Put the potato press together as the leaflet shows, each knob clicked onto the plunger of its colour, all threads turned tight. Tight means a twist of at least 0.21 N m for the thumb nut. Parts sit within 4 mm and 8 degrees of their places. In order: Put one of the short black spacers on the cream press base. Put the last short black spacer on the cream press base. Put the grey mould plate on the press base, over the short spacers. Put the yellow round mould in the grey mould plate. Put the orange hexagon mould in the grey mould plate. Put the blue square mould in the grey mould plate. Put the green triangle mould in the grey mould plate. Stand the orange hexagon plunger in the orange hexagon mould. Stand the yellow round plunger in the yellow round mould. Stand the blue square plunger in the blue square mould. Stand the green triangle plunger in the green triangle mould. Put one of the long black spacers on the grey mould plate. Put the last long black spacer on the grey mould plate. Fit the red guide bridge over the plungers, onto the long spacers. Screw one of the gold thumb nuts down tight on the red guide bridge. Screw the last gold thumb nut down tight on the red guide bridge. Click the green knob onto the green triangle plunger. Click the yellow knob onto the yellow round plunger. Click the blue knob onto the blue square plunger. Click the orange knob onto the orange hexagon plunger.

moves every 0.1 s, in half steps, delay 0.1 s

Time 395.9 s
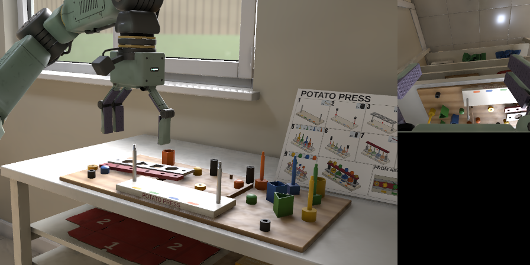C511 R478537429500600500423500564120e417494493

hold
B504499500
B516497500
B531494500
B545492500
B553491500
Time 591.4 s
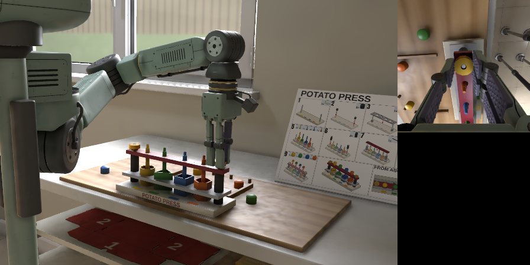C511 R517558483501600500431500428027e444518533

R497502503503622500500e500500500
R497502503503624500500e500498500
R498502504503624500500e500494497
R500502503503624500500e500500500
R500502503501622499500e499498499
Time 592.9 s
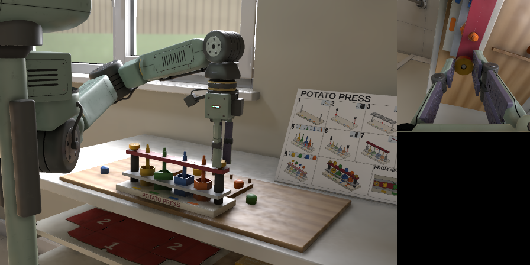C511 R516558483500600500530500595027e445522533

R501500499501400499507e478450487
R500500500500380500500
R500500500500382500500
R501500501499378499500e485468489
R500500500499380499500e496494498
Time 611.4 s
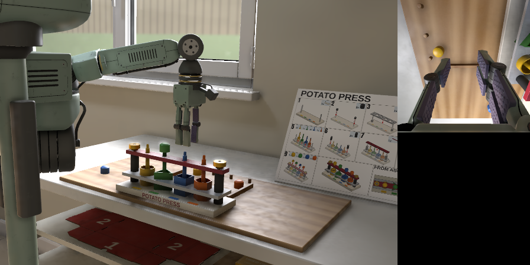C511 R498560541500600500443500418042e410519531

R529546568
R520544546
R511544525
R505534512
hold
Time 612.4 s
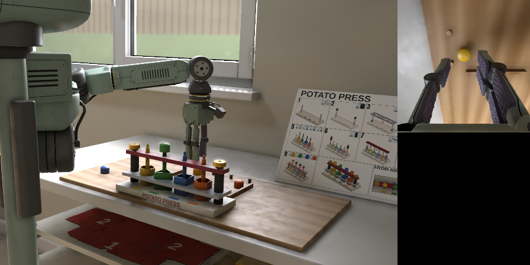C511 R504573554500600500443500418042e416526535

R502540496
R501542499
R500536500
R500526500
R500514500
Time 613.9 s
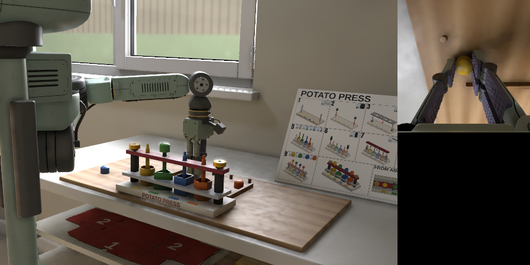C511 R504584554500600500443500418024e416531535

R500498500
R499480499
R493458493
R476444476
R460442458
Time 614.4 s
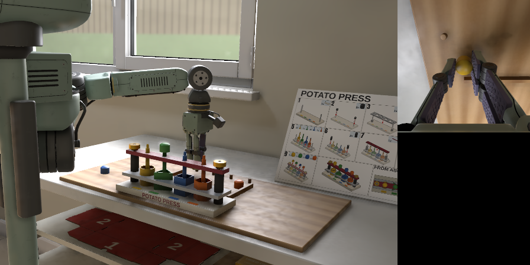C511 R503578552500600500443500418024e415529535

R448440445
R441442437
R440442433
R437442433
R437442433
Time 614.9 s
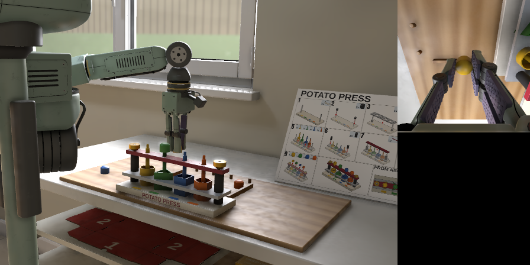C511 R488562537501600501443501418024e401521529

R437442433
R441444434
R445452439
R455466449
R467486466
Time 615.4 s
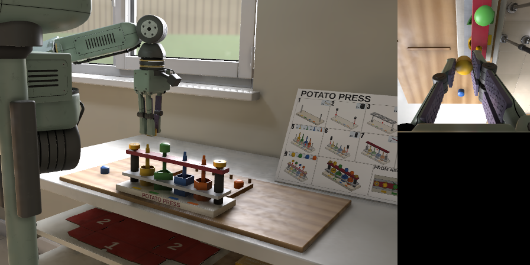C511 R472548519501600501443501418024e387515520

R481512482
R493528493e486500491
R499522499e492492491
hold
hold
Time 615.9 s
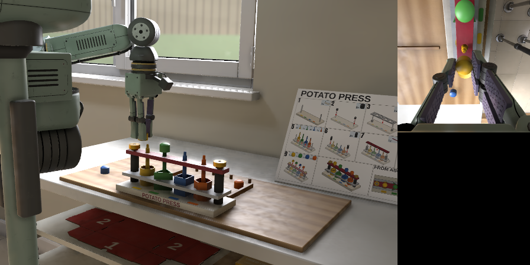C511 R469551516500600500443500418024e382514517

hold
R501500499
R506502495
R509502495
R509502495
R509502495
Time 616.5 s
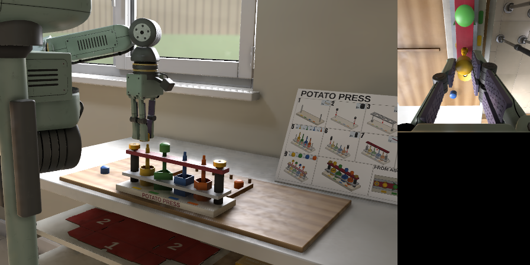C511 R470551515500600500443500418024e383514517

R507504493
R507504493
R507506496
R506508497
R501510499
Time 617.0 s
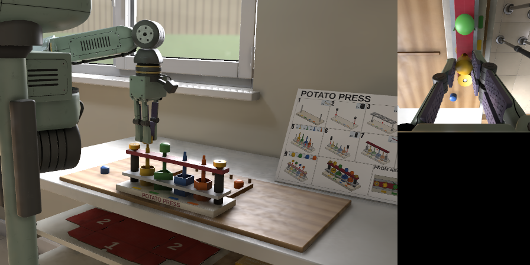C511 R472553514500600500443500418024e385513519

R500510500
R500510500
R500510500
R500510500
R500510500
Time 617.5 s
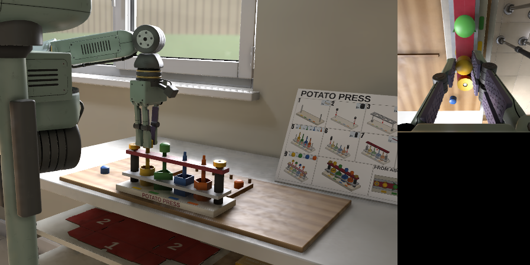C511 R472555513500600500443500418024e385514519

R500514500
R500518500
R500522500
R500526500
R500530500
R500532500
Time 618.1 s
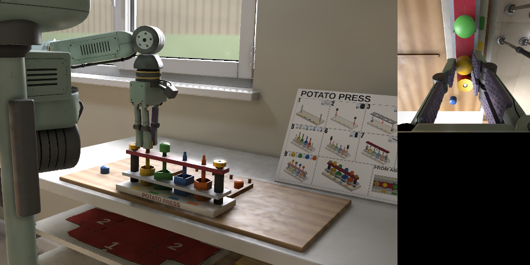C511 R472556513501600501443501418024e384515519

R500530500
hold
hold
R500512500499500501500
R500500500500500500512
R500498500
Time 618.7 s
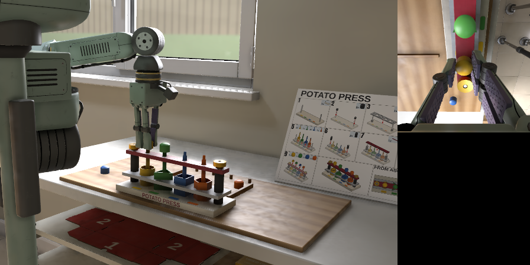C511 R472556513501600501443501418024e384515519

hold
hold
R500496500
R499482501
R496466504
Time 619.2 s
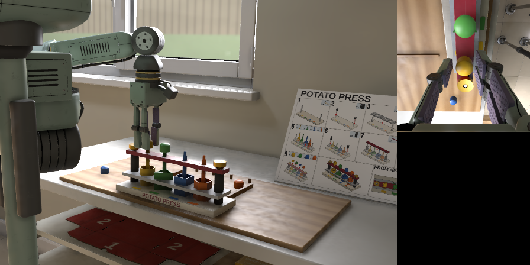C511 R472556513501600501443501418036e384515519

R486462515501498501500
R474468528501494501506
R455486546500490500500
R440506559499488499500e450506462
R435522566499486501500e443498451
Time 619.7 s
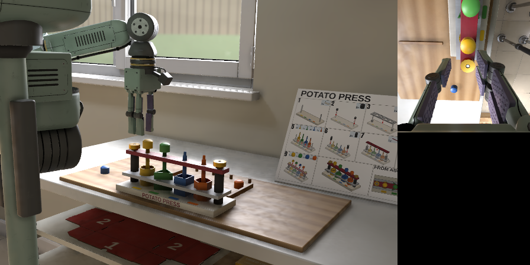C511 R465548521501600501448501415042e377514513

R437534564501486501500e453512462
R438542563500486500500e459526472
R438548563500486500500e462506464
R438550563500486500500e467504466
R440550559501488501500
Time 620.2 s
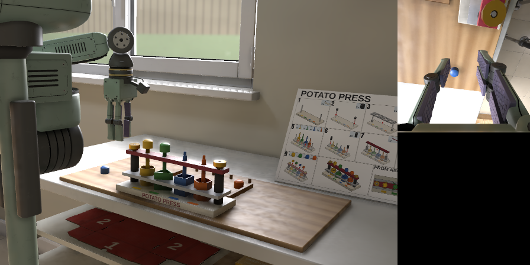C511 R450557537500600500458500409042e367517505

R446550554501490501500
R456546544501490501500
R474544528
R489540512
R498524504
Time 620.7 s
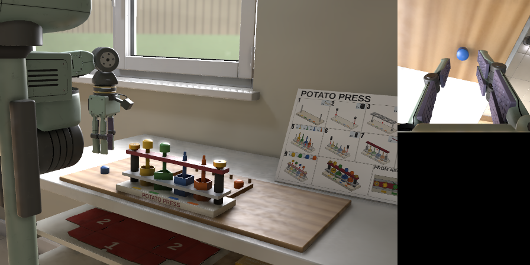C511 R437571550500600500467500406042e361524502

hold
hold
hold
R500514497
R500530497499500499500
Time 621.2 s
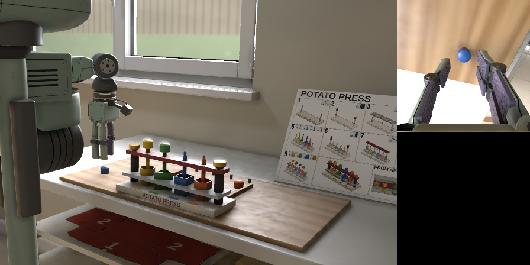C511 R437573550500600501467500406042e361525502

R499538499
R500540500
R500536500
R500526500
R501514499
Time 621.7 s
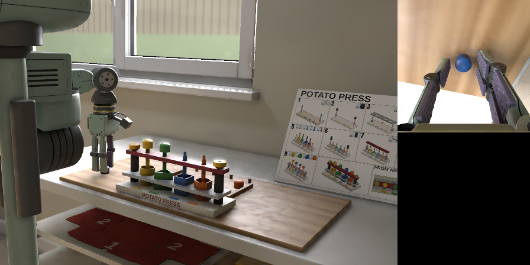C511 R436584550500600500467500406042e360530502

hold
hold
R499498501500500500472
hold
R500500500
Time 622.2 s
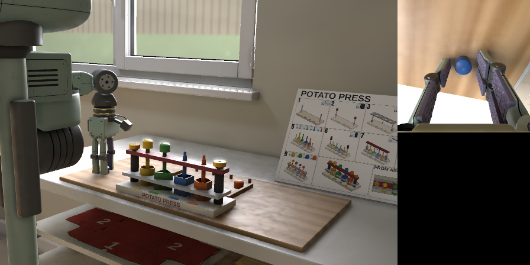C511 R436584550500600500467500406038e360530502

hold
hold
hold
hold
hold
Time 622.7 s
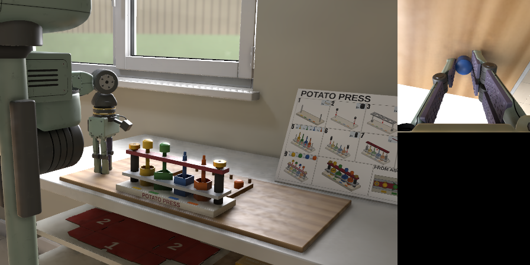C511 R437584550500600500467500406024e360530502

R500496500
R501478499
R507458493
R524440479
R540428464
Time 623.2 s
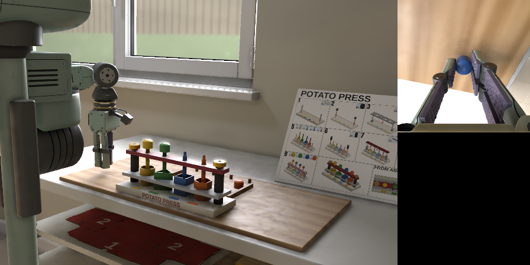C511 R438578549500600500467500406023e361528502

R549424453
R554426449
R557426447
R558428448
R564436443
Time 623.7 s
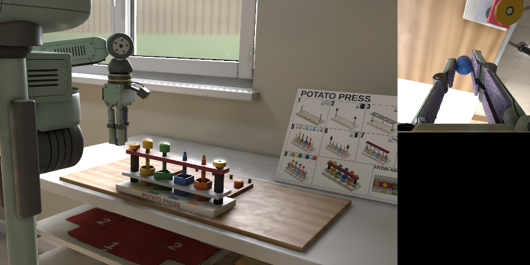C511 R453556534500600500467500406023e369513505

R572448436e549466528
R572464433e553484538
R576476429e562482539
R579486429e571492546
R581492428e576488542
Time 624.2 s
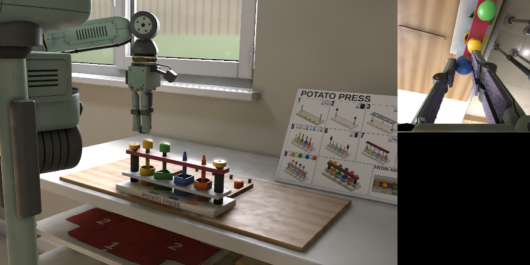C511 R471546518500600500467500406023e381506512

R581496428e584490543
R576496429e587492540
R563502441e574490525
R545510460e556502520
R525522477e538528528
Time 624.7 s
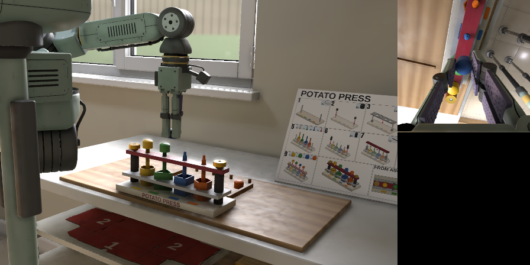C511 R490546500500600500467500406023e403503522

R512534492e517532522
R501526499e504518510
hold
hold
hold
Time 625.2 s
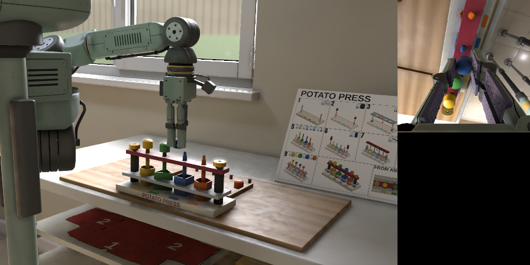C511 R493551498500600500467500406023e409508527

hold
R504500499
R509502498
R511504498
R511504498
R510502499
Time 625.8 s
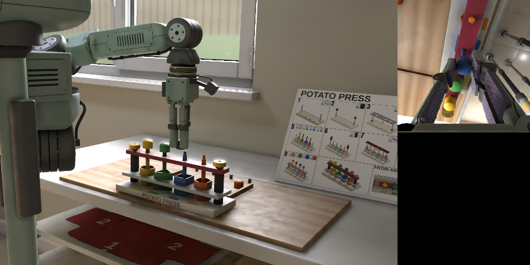C511 R495552498500600500467500406023e411507527

R509502498
R509504498
R507506499
R504508499
R501510499
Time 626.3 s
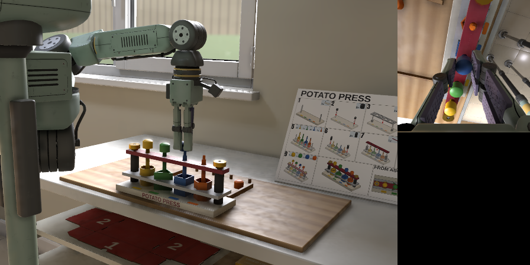C511 R497553497500600500467500406023e413507527

R500512500
R500512500
R500510500
R500510500
R500512500
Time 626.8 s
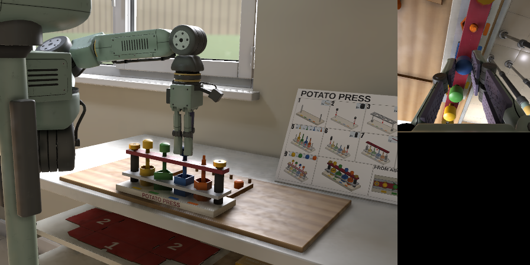C511 R497555497500600500467500406023e413508528

R500516500
R500520500
R499524501
R500528500
R500532500
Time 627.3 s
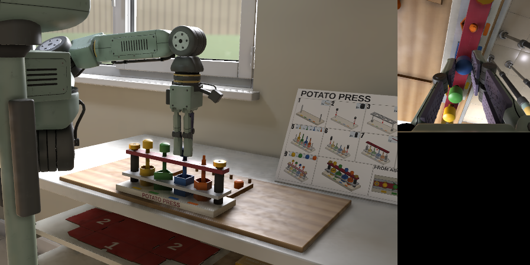C511 R497556497501600500467500406023e413508528

hold
R503502503
R501502501
hold
hold
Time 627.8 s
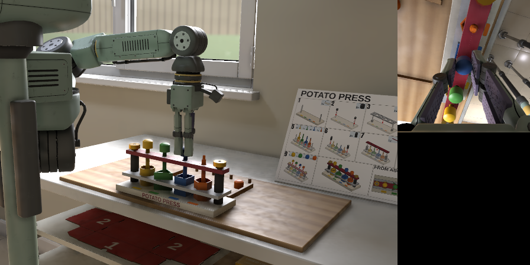C511 R497556497500600500467500406023e413508528

hold
hold
hold
R500504500500500500512
hold
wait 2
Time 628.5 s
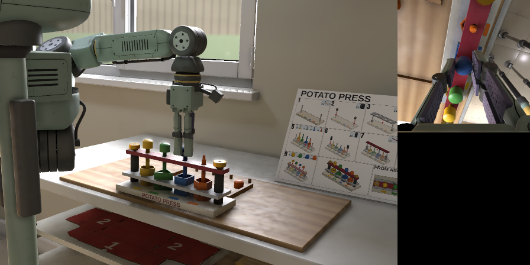C511 R497556497500600500467500406028e413508528

hold
hold
R501496501
R503480503
R507464505500502500500
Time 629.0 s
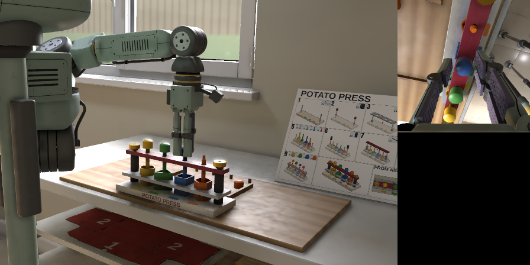C511 R497554497500600500467500406036e413508528

R520464517500504500500
R536474532501508501506
R557494549500512500500
R570514561500514500500
R574536565500516500500
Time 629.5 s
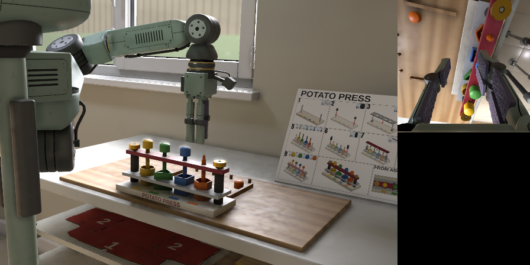C511 R507549505500600500460500408042e420506528

R570552561501516499500
R567560560501514499500
R566562559501514499500
R561560553501514499500
R550556544503512497500
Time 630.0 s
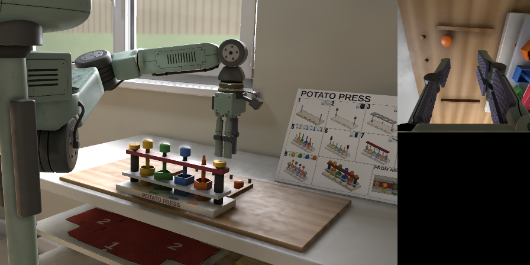C511 R525563522499600499448499415042e436515533

R534552529
R518546514501504499500
R504528504
hold
R500502500
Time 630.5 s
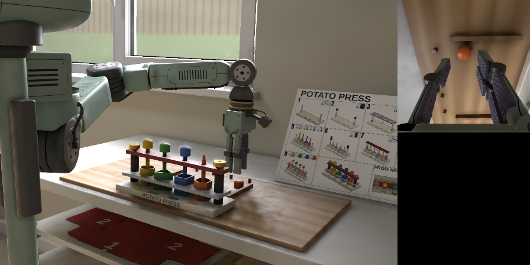C511 R531574527500600500444500417042e442522534

hold
hold
hold
R499512499
R499526499
R500536500
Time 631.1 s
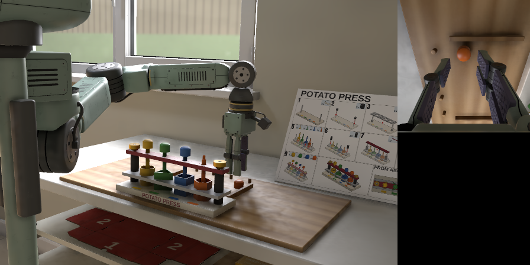C511 R531577527500600500444500417042e441523534

R500538500
R499534499
R499524501
R499512501
R500504500
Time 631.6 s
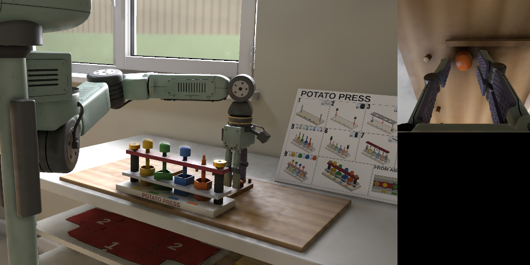C511 R531584527500600500444500417042e441527535

hold
R500500500500500500472
hold
hold
hold
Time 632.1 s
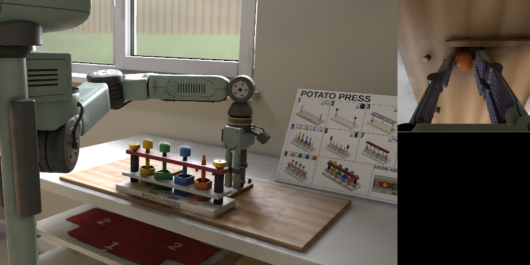C511 R531584527500600500444500417027e441527535

hold
hold
hold
hold
R500496500
